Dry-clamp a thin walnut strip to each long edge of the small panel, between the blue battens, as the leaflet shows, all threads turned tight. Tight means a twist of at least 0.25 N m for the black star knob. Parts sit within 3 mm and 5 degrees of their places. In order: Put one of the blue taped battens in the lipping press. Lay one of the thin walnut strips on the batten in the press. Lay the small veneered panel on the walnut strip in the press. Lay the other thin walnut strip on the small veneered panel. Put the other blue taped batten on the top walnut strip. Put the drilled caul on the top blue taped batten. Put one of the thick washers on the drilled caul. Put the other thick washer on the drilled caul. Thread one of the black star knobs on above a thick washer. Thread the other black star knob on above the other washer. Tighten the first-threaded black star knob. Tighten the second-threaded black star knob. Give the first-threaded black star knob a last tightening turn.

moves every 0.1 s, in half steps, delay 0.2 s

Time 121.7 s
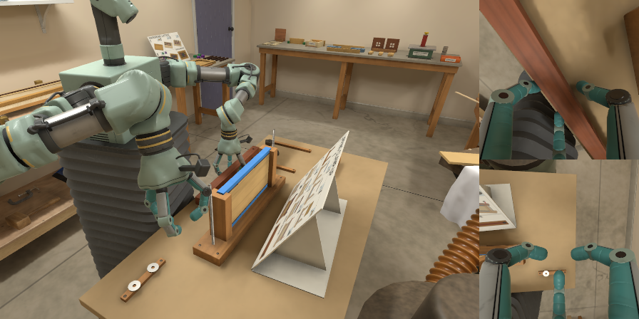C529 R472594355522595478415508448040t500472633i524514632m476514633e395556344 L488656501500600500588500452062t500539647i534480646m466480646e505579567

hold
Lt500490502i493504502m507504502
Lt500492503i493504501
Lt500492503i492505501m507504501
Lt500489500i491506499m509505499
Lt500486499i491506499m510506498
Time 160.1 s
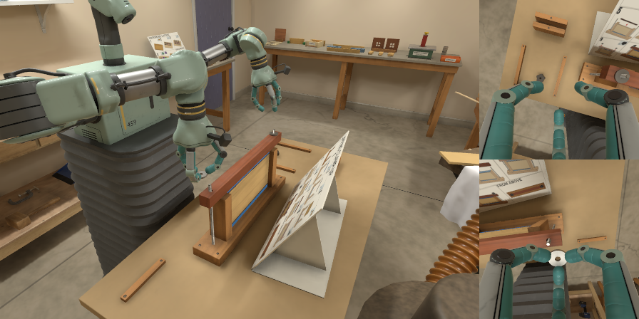C529 R475595399504600498408503462023t500478632i516509633m484508633e414539360 L528595519531595495525487404057t500536647i532482647m469482647e498548591

hold
R498506499
hold
hold
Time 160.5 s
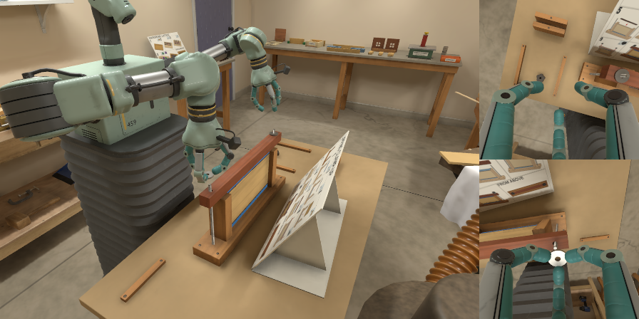C529 R479596400500600500407500463023t500478632i516509633m484508633e419540362 L527595519531595495525487404057t500536647i532482647m469482647e498548591

hold
hold
hold
hold
hold
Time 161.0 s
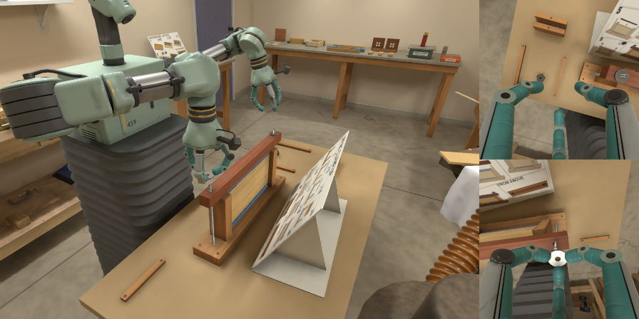C529 R479597401500600500407500463023t500478632i516509633m484508633e420540362 L527595519531595495525487404057t500536647i532482647m469482647e498548591

R495496497
hold
R495498497
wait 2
R495514497500498500500i496497497m503498499
R495530495
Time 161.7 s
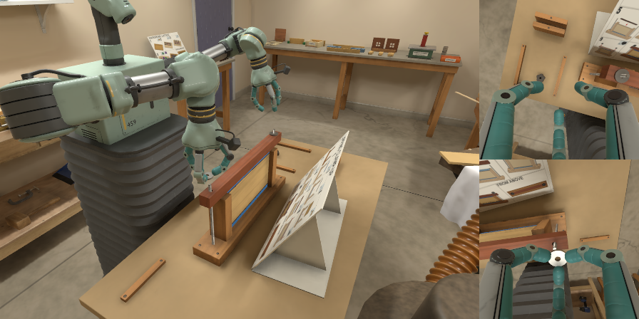C529 R479597400500600500407500463023t500478632i516509633m484508633e419540362 L527595519531595495525487404057t500536647i532482647m469482647e498548591

R495538495
R497534497
R498526499502500499500
R498520499
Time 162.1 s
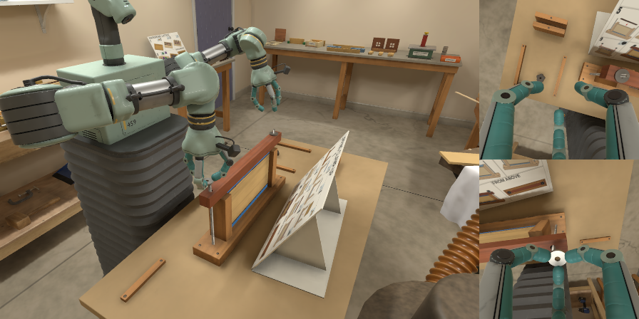C529 R478601400500600500408500462023t500478632i516509633m484508633e419542361 L527595519531595495525487404057t500536647i532482647m469482647e498548591

R496512499
hold
hold
hold
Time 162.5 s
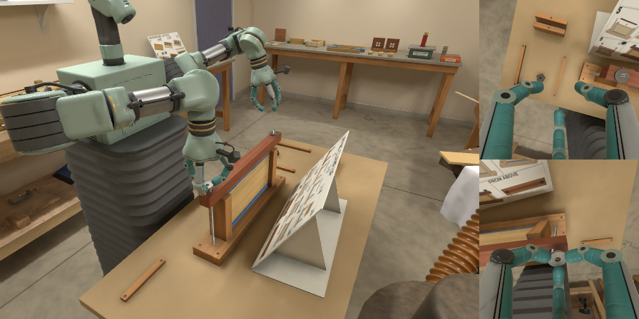C529 R478604400500600500408500462022t500478631i516509633m484508633e419545360 L527595519531595495525487404057t500536647i532482647m469482647e498548591

hold
hold
hold
R498492501
R499482502
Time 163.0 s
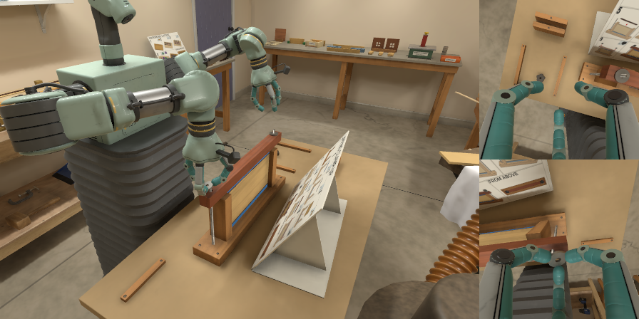C529 R478604400500600500408500462022t500478631i516509633m485508633e419545360 L527595519531595495525487404057t500536647i532482647m469482647e498548591

R504472507
R508466512
R506472513
hold
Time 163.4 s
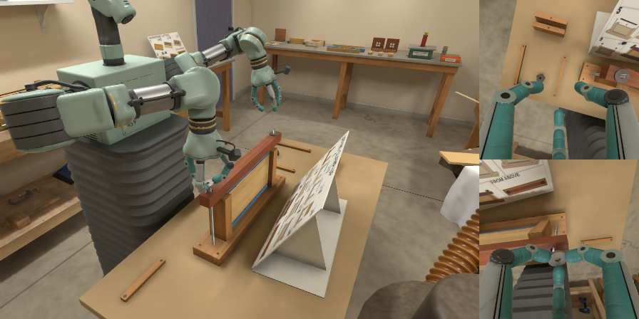C529 R479602400500600501408500462023t500478632i516509633m485508633e420544361 L527595519530595495525487404057t500536647i532482647m469482647e498548591

hold
hold
hold
hold
hold
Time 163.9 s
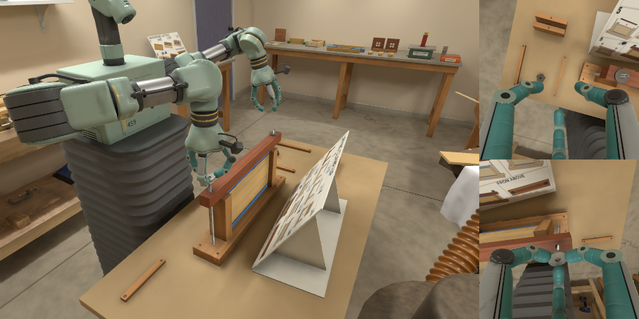C529 R480599402500600500408500462023t500478632i516509633m484508633e421542362 L527595519531595495525487404057t500536647i532482647m469482647e498548591

R498500499498500507500
R498502499496500516500m504498498
R498502501492500525500
R499504502490500532500
R499504502490500532500
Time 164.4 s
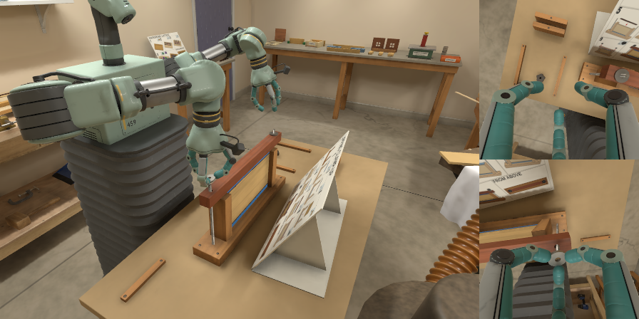C529 R480600401495600499408496462023t500478632i516509633m485508633e422541363 L527595519531595495525487404057t500536647i532482647m469482647e498548591

R498504501492500529500
R498502499492500525500
R498500499495500518500
R496500499497500511500
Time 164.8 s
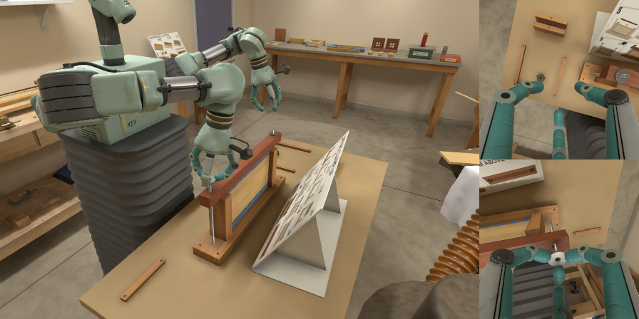C529 R480601402479598494410478462022t500478632i516509633m485508633e430538370 L528595519530595495525487404057t500536647i532482647m469482647e498548591

hold
hold
hold
hold
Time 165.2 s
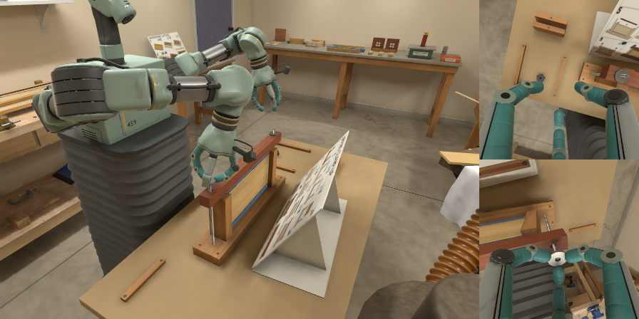C529 R479601401472596492412472463022t500478632i516509633m485508633e433537373 L527595519531595495525487404057t500536647i532482647m469482647e498548591

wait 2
R498504501
R498510501
R496514501
R496514501m504498497
R496514501
R498512501
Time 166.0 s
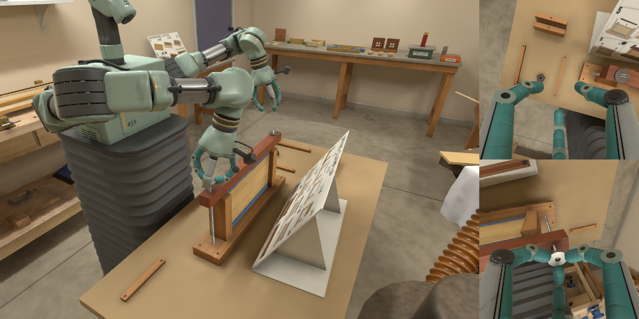C529 R479602402472596492412471463022t500478632i516509633m485508633e434538373 L527595519531595495525487404057t500536647i532482647m469482647e498548591

hold
R496504499
hold
hold
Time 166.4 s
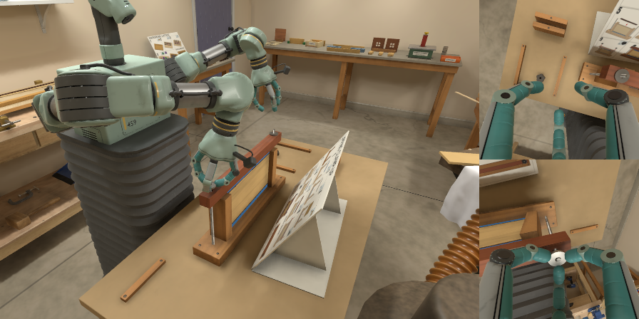C529 R479605402472596492412471463022t500478632i517509633m485508633e434539373 L527595519531595495525487404057t500536647i532482647m469482647e498548591

hold
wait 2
R496504499500500494500
R496510499503500487500
R496514499504500484500m503497497
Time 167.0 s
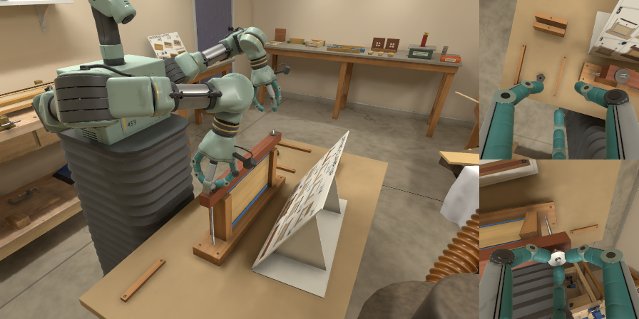C529 R479605402472596492412471463022t500478632i517508633m485508633e434539373 L527595519531595495525487404057t500536647i532482647m469482647e498548591

R496512499506500484500
hold
R496504501502500493500
hold
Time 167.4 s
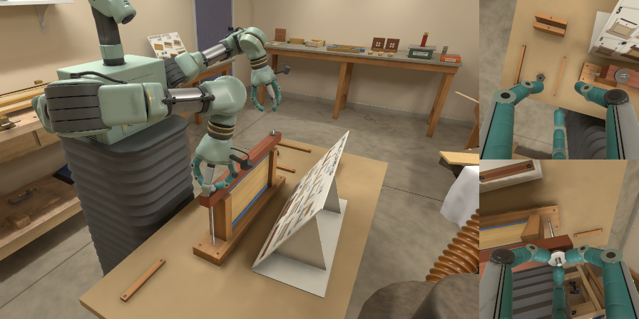C529 R479607402480598494410479462023t500478632i516509633m485508633e431542369 L527595519531595495525487404057t500536647i532482647m469482647e498548591

hold
hold
hold
hold
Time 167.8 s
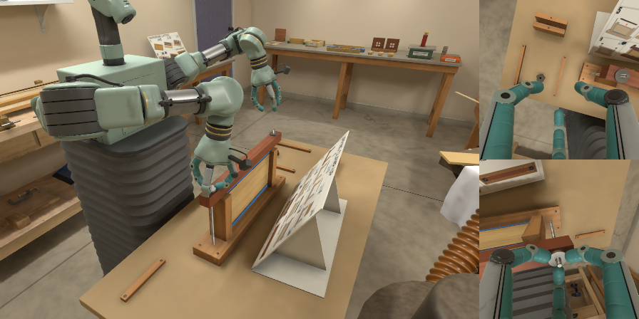C529 R479608402482598495409481462022t500478631i516509633m485508633e430543368 L527595519531595495525487404057t500536647i532482647m469482647e498548591

Rt500501501i498499499m502498499 L499514517501494502500t500501500m499500500
R496502499t500500501i499500500m501500500 L502532539501488502500
Rt500498500i501501500m499501500 L504556565499478502500
R496498499t500497500i503501500m497502500 L507572583498470501500
R494476500499500498500t500495501i504502500m496502500 L507582593496462501500
